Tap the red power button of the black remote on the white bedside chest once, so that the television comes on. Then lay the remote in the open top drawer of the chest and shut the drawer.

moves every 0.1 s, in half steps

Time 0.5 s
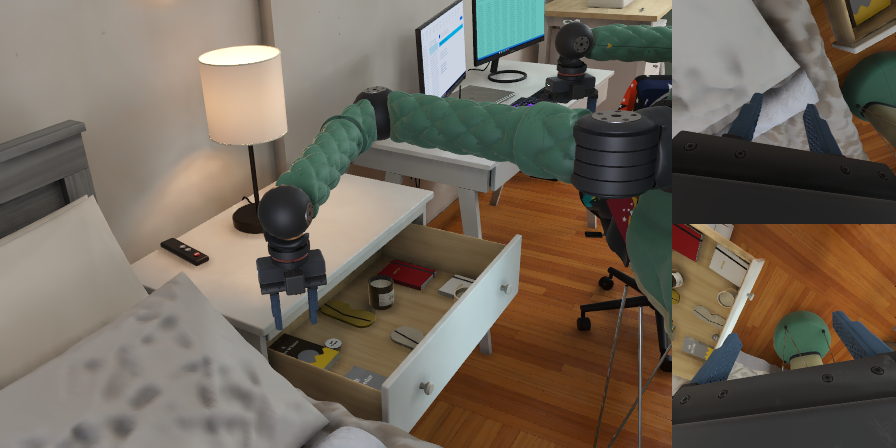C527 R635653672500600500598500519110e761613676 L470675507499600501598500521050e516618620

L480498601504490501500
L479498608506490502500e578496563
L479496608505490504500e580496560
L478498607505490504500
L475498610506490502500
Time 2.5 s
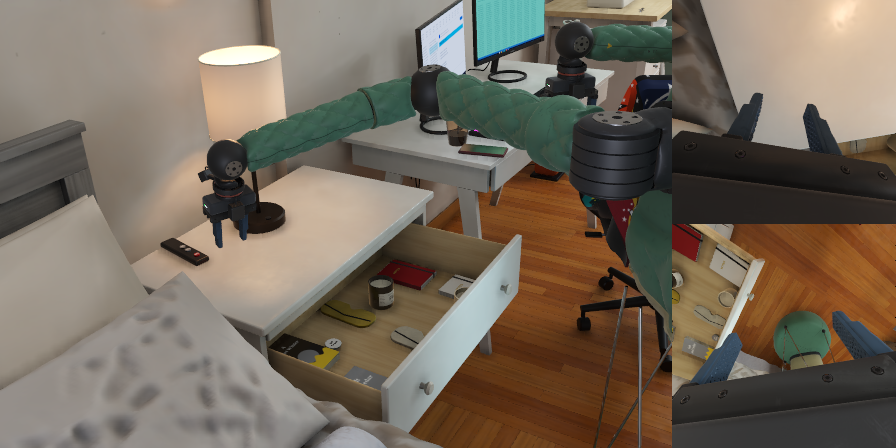C527 R635653672500600500598500519110e760613676 L424689612489598515584501555050e549614643

L432522581505490504500e466532482
L432522581505492504500e466538479
L433522582505492504500
L432522581506490505500
L433522579506490505500
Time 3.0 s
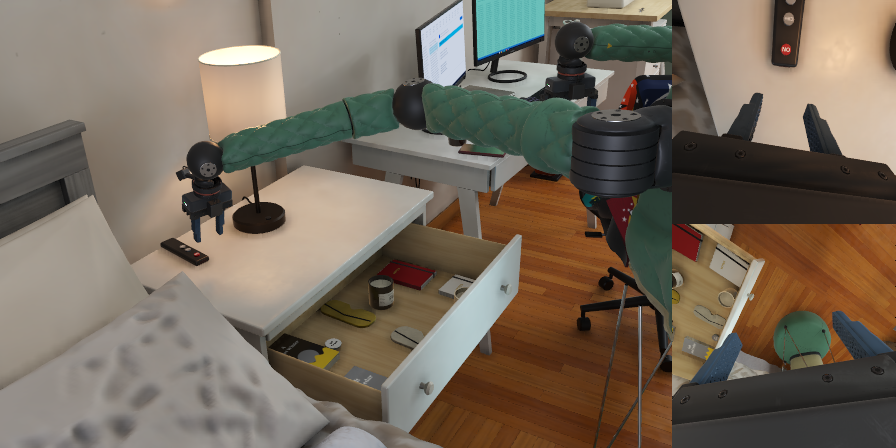C527 R635653672500600500598500519110e760612676 L407696634485597517579501562050e540619638

L437520572506490502500
L450516560506494502500
L462510541503496503500
L481502523503498503500
L494498508
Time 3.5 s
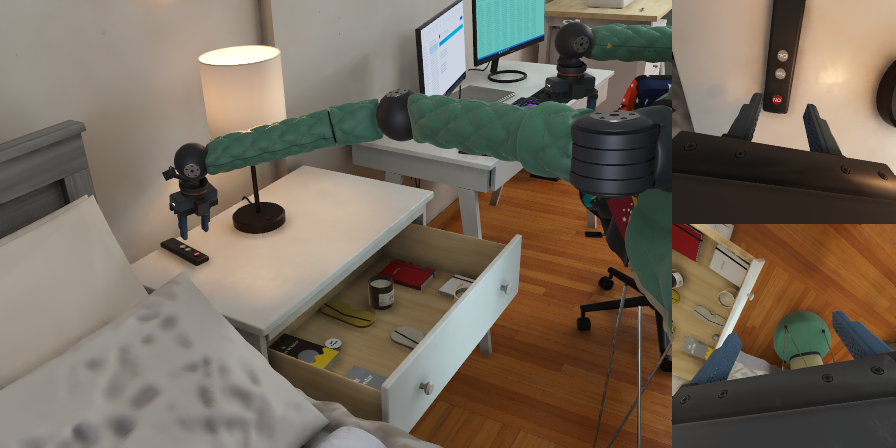C527 R635653672500600500598500519110e761612676 L396700647484597520576500565050e530623631

hold
hold
hold
R501498498
L503494497
L504490495
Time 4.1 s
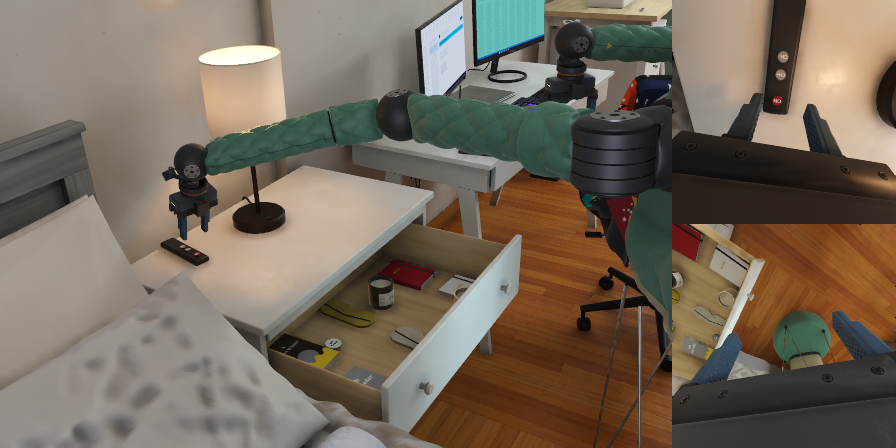C527 R635653672500600500598500519110e761612676 L396700646483597520576500565050e530623631

hold
hold
hold
L501510496500496500460
L500524494500494500460
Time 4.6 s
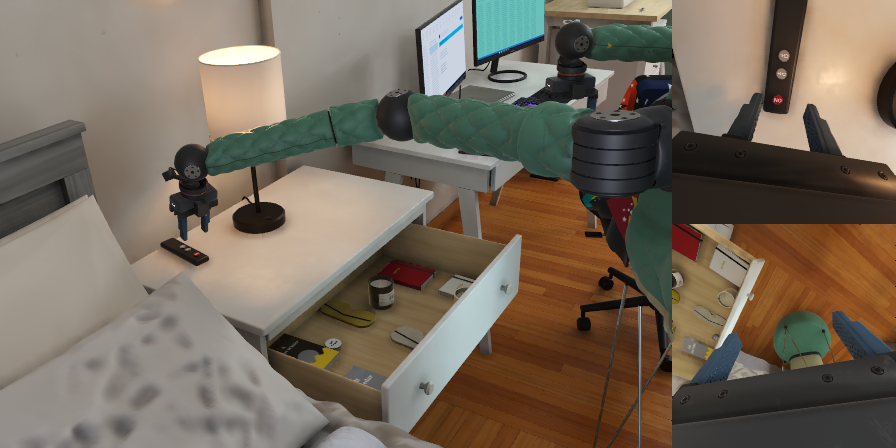C527 R635653672500600500598500519110e761612676 L396701646483597519575500567049e530623631

L497532495500492500460
L497530495500492500462
L500530494500494500500
L501528496499494502500
L503524497
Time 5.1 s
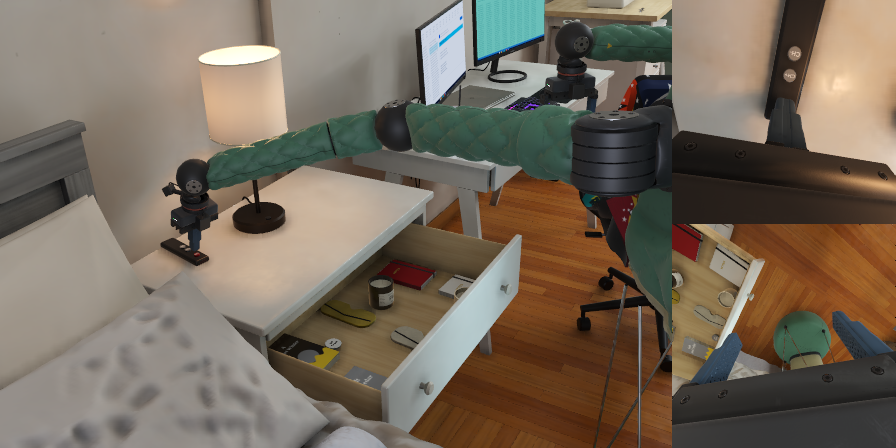C527 R635653672500600500598500519110e761612676 L395711645481597518571501571000e529629629

L503516500
L501512498
L501512498
hold
L503500497
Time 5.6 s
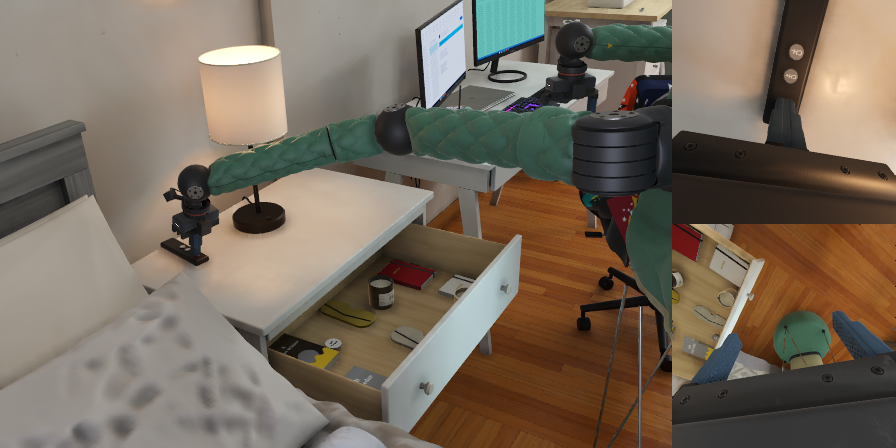C527 R635653672500600500598500519110e761612676 L395714645481597518570501571000e529631629

L501486498
L500470500500500500540
L491454511500500500540
L480450520500500500540
L467462533502500501540
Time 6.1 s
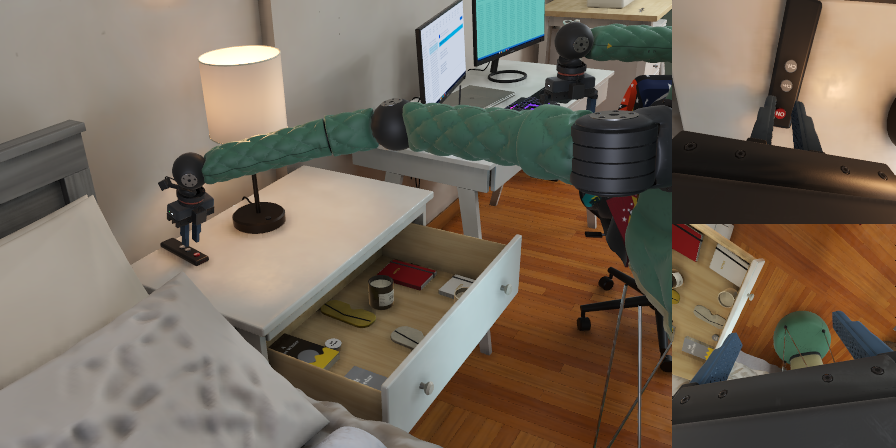C527 R635653672500600500598500519110e761612676 L392706648482597518570501571032e527627628

L462484539502500501540
L467496533500500500540
L479496522
L491494511
L500492503
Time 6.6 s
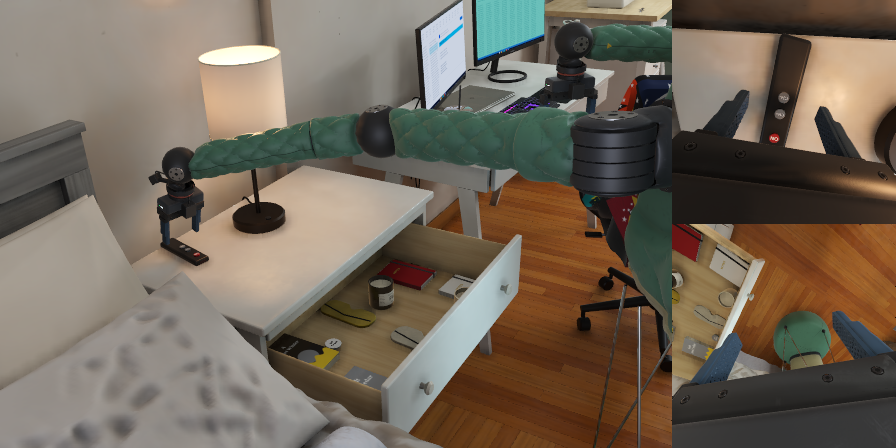C527 R635653672500600500598500519110e761612676 L385706655482597517570501571080e518628620

hold
hold
L501514498
L501532498500502500500
L503540497
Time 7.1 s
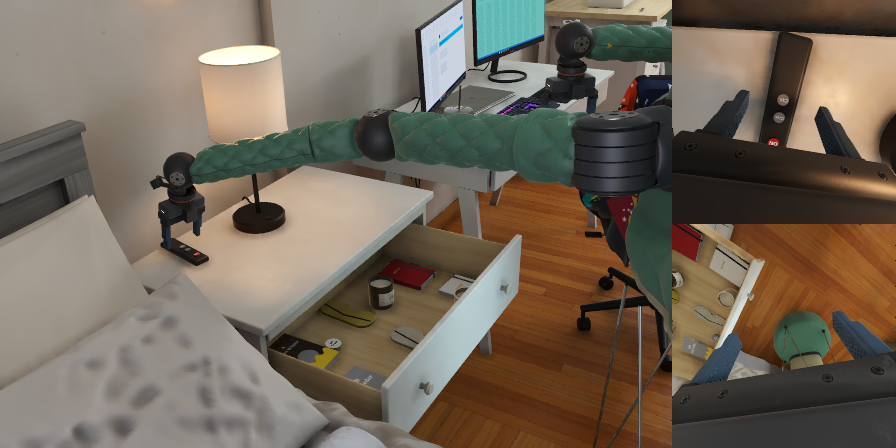C527 R635653672500600500598500519110e761612676 L385710655482597518571501570080e517630619

L503536497
L504528498
L504522498
L503512497
L503502497
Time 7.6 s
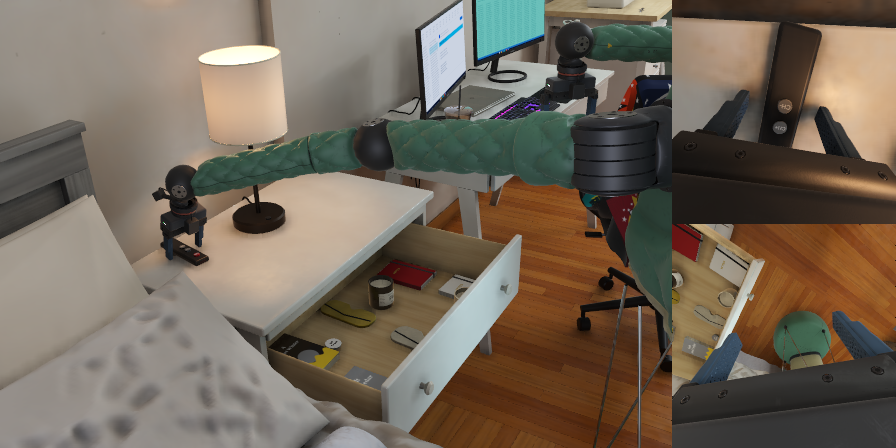C527 R635653672500600500598500519110e761612676 L385717655482597518571501570080e516635617

hold
L504494498502500501460
L503494497502500501460
L503494497500500500460
L503494497500500500460
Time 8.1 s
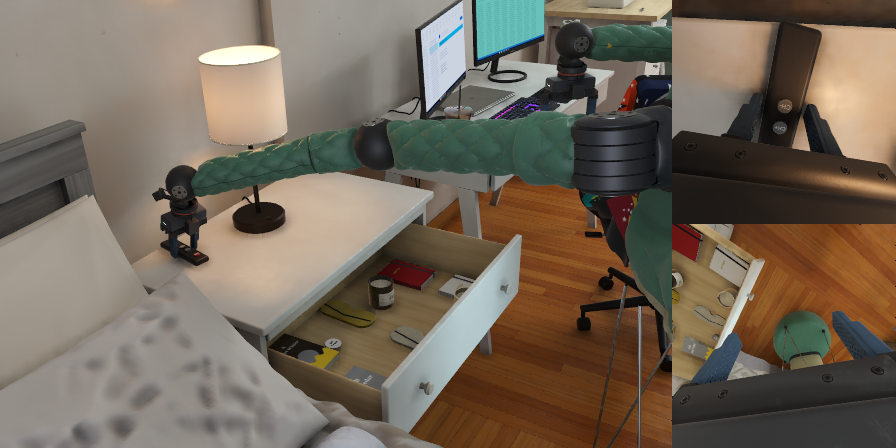C527 R635653672500600500598500519110e761612676 L385717655482597518571500570044e516635617

L503494497500500500460
L504494498500500500490
L504494498500500500490
L504494498500500500490
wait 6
L504494498
hold
hold
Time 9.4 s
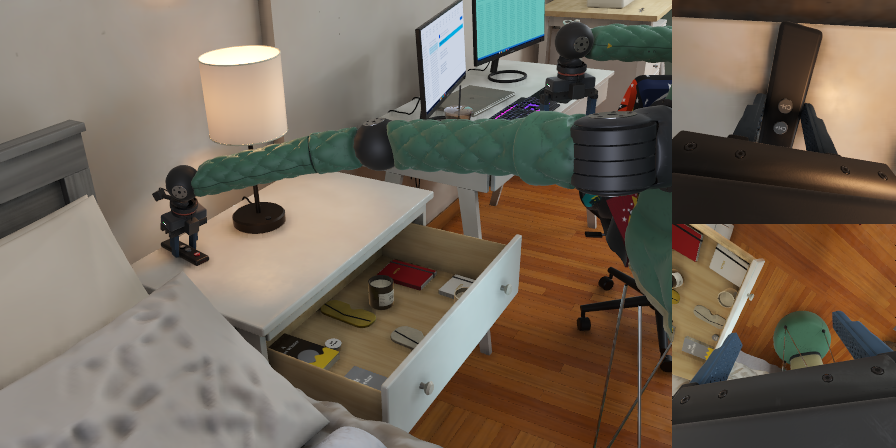C527 R635653672500600500598500519110e761612676 L385717655482597518571500570043e517635617

R496514489503496503460 L504472498
R490536481505492504460 L510448495
R482560472506488505460 L530428489
R476574467510484506500 L555426481500498500500e554474554
R474586460512482508500 L582446475500496500500
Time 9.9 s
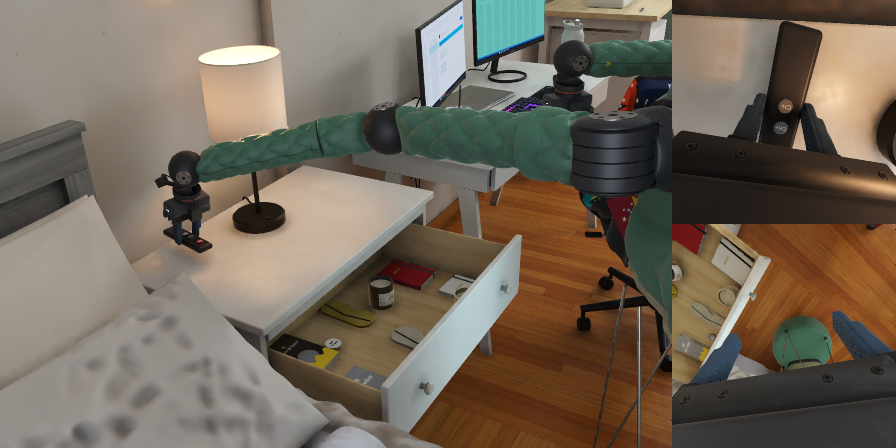C527 R631664667497600505596502527110e759619676 L391706653481596519571500571043e525627626

R471590457511480509500 L599472466500494500500
R468590454511480509460 L609492464
R465588455514480509460 L610496462498496499500
R462586449514478509460 L612500461498494499500
R460580448514478509460 L609500461498494499500
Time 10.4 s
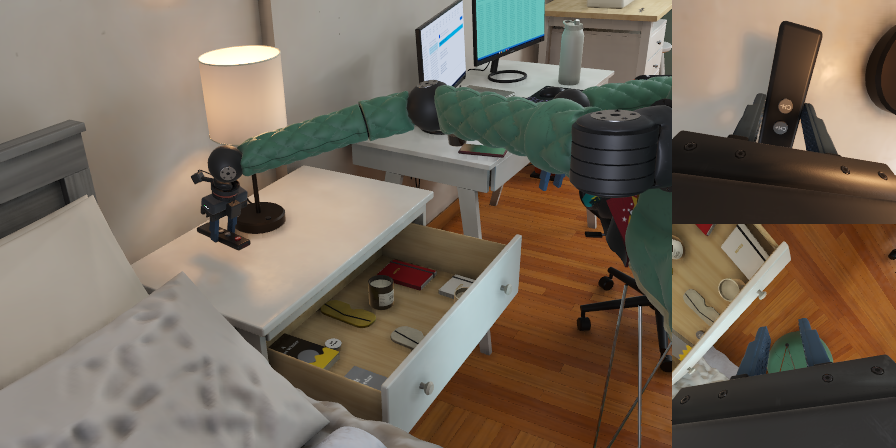C527 R622688656488598514589504545027e751632676 L417703644480596518567500574043e551622643

R456578444511480509473 L612500461498496499500
R454574443511482509500 L609498461498496499500
R447568439511482509500 L610498462498494499500e590508529
R443566434512480508500 L613498462498494499500
R441558434512480508500 L612500461
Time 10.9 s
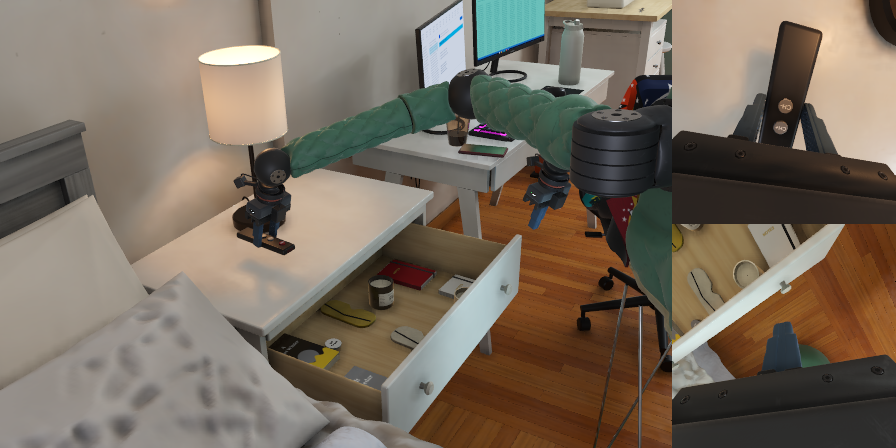C527 R609708641478595521580505560000e737645675 L445703635480596517564500577043e576619652

R439556433512480508500 L612500461500496500500
R439560436511480509500 L612500461500494500500
R446566446511480509500 L610498462498494499500
R454580461512480510500 L610498462498494499500
R464590477514478509500 L613498462
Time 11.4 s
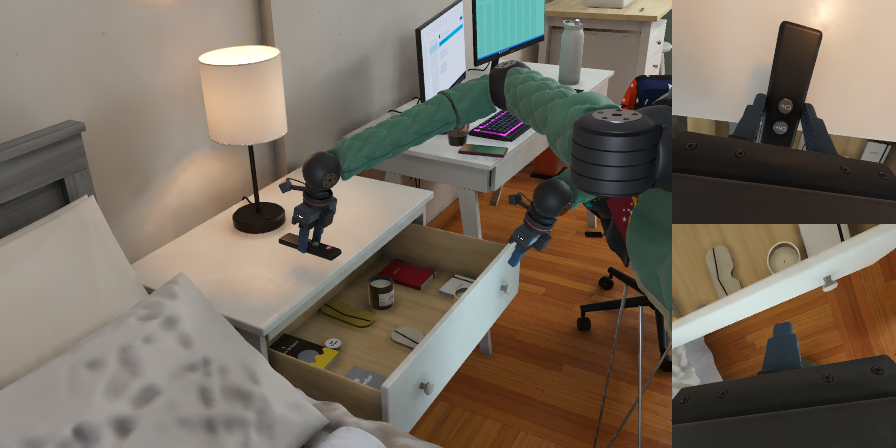C527 R594726626467591526567503574000e721657671 L473703626479596516561500579043e600617656

R477592496512480508500 L610500462498496499500
R485584503509484508500 L608500463500494500500
R492564504508488506500 L608502463500494500500
R495542503505492504500 L605506463e582478496
R497520503 L591526467498496499500e545444496
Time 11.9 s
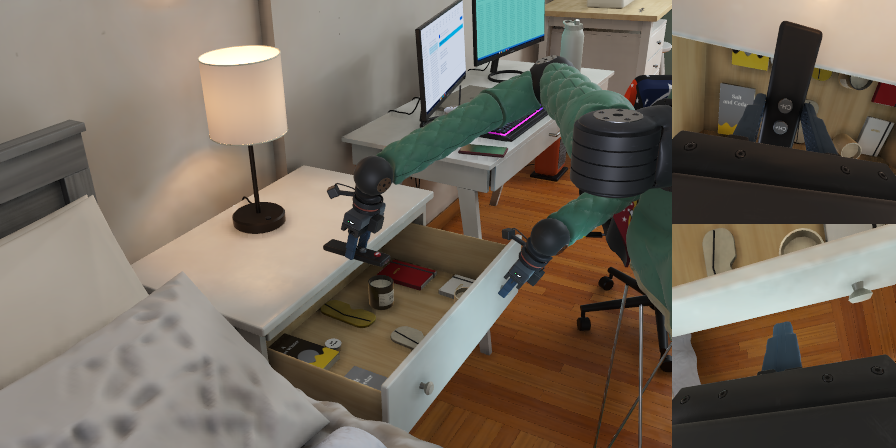C527 R589745627459587528557500582000e719666668 L501704616478596515557501582043e623615656

R500504500 L569546474e508428499
L541550485e477440499
L518542494e466460500
L504522498e476480501
L503504500
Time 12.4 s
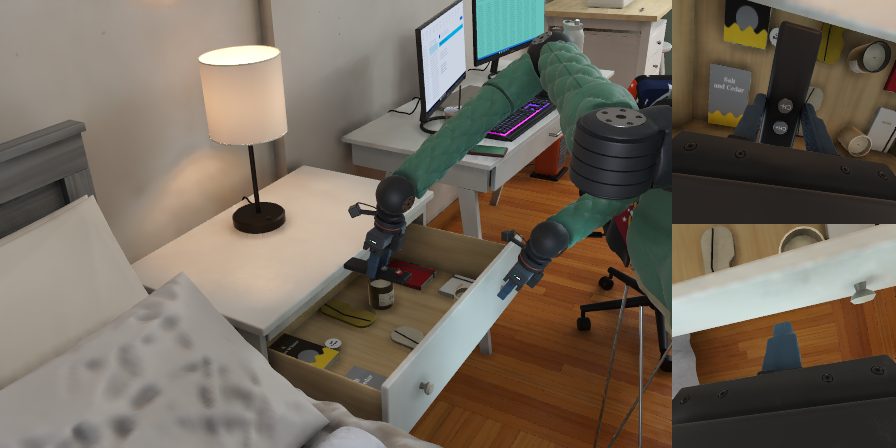C527 R589746627459587528556500583000e719666668 L510715613478597514556500583043e620602656

hold
hold
L501496498
R501498498
R503496497 L498498499
